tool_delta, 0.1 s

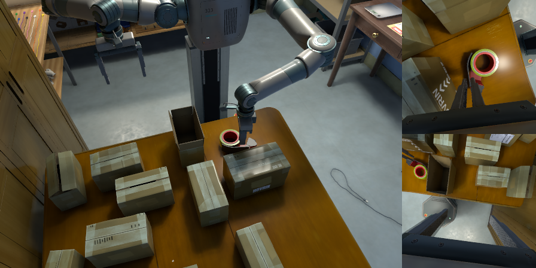R -320 702 886, 0 100 0, -96 0 -27, 128. L 135 986 782, 0 100 0, -3 0 100, 12. Base. Camera 1085, -3 77 64, 100 4 0

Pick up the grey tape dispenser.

R500500500 L499501532500500500500 B500500500
